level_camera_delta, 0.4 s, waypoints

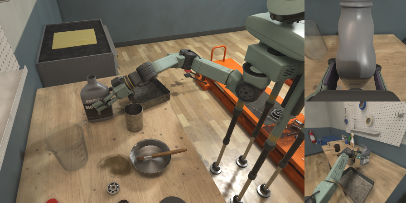R -235 571 683, -86 46 -22, -25 0 97, 55. Camera 674, 0 64 77, 100 0 0

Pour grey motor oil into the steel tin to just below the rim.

R502462500500500501495
